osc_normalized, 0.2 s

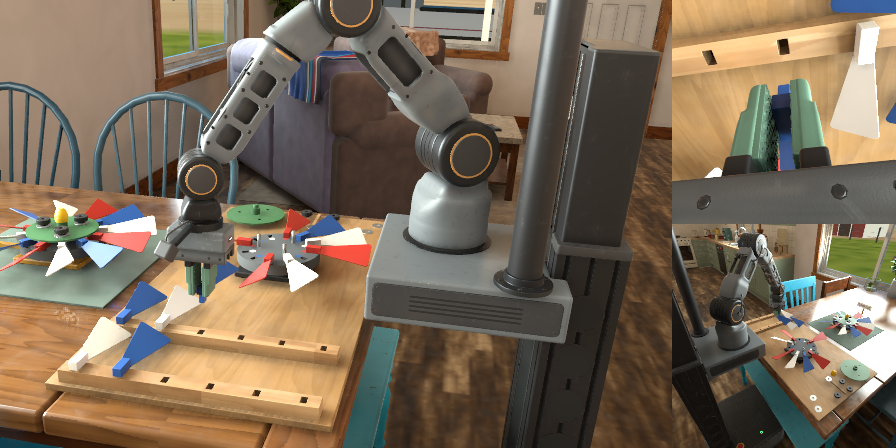R 449 199 878, 1 4 -100, 100 3 1, 13. Base. Camera 78 1111 1353, 15 -92 -35, -98 -18 4

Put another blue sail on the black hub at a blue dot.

[0.016, -0.262, 0.049, -0.009, -0.001, 0.187, 1.00, 0.000, 0.000, 0.000]
